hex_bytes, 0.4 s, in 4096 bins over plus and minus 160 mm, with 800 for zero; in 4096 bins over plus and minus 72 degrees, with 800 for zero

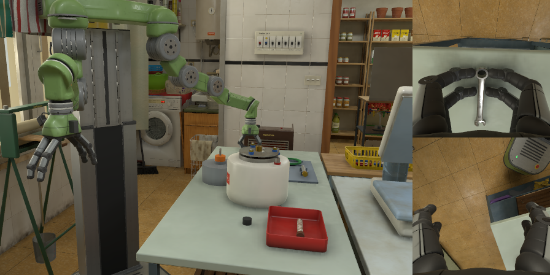R -369 296 943, -1 100 -1, 49 1 87, 126, tips 19 -86 139, 18 86 140, -18 86 139, -18 -86 139. L 244 507 1993, 0 100 -3, 98 -1 -19, 19, tips 18 18 129, 18 -17 128, -18 -15 127, -18 15 127. Base. Camera 503, 0 21 98, 100 -1 0

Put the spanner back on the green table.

8008008008008008000008008008008008008008008008008008008007FF80676F800800800BD380081780B8007F38078007FA8018007FF7FF800800800
